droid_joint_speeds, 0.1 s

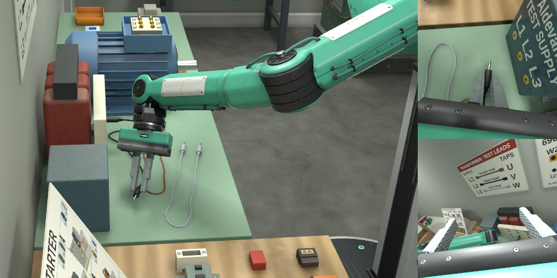R joints 47 38 -11 144 -129 84 49, 507 -178 544, 83 51 -22, 44 -85 -31, 110. L joints 69 14 -99 65 -135 91 129, 700 175 40, 23 57 -79, 93 -38 0, 12. Torso joints 732. Camera 876 1427 871, -22 -84 -49, -97 22 5

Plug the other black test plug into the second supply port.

[-0.04, 0.01, 0.01, 0.00, -0.01, -0.03, -0.02, 0.00, 0.17, 0.40, -0.24, 0.73, -0.24, -0.38, -0.47, 1.00, 0.008]
